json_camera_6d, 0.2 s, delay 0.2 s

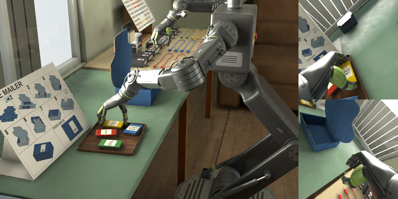R 73 -296 2198, 2 92 38, -95 14 -28, 40, tips 15 19 124, 21 74 125, 4 74 125, -12 75 122, -28 77 109. L -143 91 1674, 1 93 37, 98 6 -17, 74, tips 16 -3 125, 21 -92 126, 4 -93 125, -13 -93 121, -27 -88 110. Base. Camera 727, -1 -93 -37
{"right": {"position": [0.073, -0.296, 2.198], "rotation": [0.307, 0.356, -0.882, -0.951, 0.136, -0.277], "gripper": 0.040, "thumb": [0.015, 0.019, 0.124], "index": [0.021, 0.074, 0.125], "middle": [0.004, 0.074, 0.125], "ring": [-0.012, 0.075, 0.122], "little": [-0.028, 0.077, 0.109]}, "left": {"position": [-0.143, 0.091, 1.674], "rotation": [0.184, -0.362, 0.914, 0.983, 0.063, -0.173], "gripper": 0.074, "thumb": [0.016, -0.003, 0.125], "index": [0.021, -0.092, 0.126], "middle": [0.004, -0.093, 0.125], "ring": [-0.013, -0.093, 0.121], "little": [-0.027, -0.088, 0.110]}, "base": [0.000, 0.000, 0.000]}

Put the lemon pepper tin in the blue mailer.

{"right": {"position": [0.073, -0.296, 2.198], "rotation": [0.308, 0.355, -0.883, -0.951, 0.135, -0.277], "gripper": 0.040, "thumb": [0.015, 0.019, 0.124], "index": [0.021, 0.075, 0.125], "middle": [0.003, 0.075, 0.125], "ring": [-0.012, 0.075, 0.122], "little": [-0.028, 0.077, 0.109]}, "left": {"position": [-0.142, 0.068, 1.664], "rotation": [0.218, -0.359, 0.907, 0.976, 0.075, -0.205], "gripper": 0.060, "thumb": [0.016, -0.033, 0.122], "index": [0.021, -0.074, 0.126], "middle": [0.004, -0.083, 0.125], "ring": [-0.013, -0.088, 0.121], "little": [-0.028, -0.088, 0.109]}, "base": [0.000, 0.000, 0.000]}
